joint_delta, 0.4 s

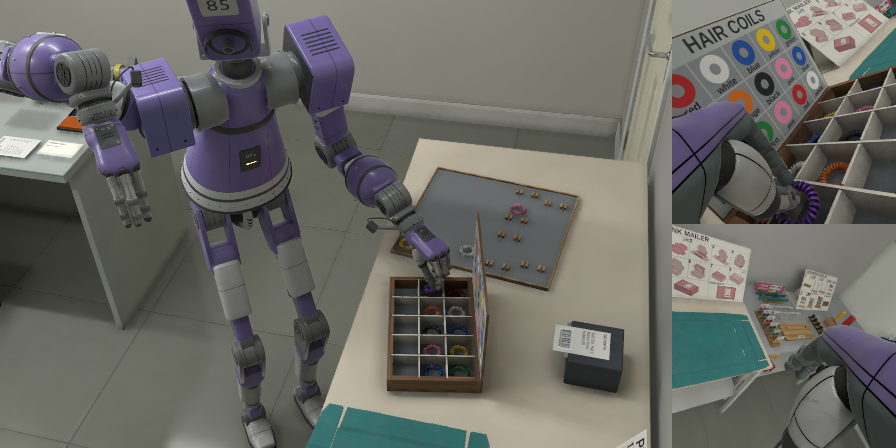R joints 17 126 28 101 116 -71 27, 431 -321 571, 0 0 -100, 100 0 0, 96, tips 15 -12 123, 21 106 124, 4 106 125, -13 107 122. L joints -5 12 9 120 1 -40 19, 411 293 62, 38 3 -92, -89 -24 -38, 0, tips 16 -38 125, 16 -56 125, 6 -44 69, -10 -41 61. Torso joints 490. Base. Camera 1574 -434 1397, -71 30 -64, 43 90 -6

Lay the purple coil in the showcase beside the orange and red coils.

R502500501499501499499500 L497516477458466543546500t500496498i501503499m500500500r500500501
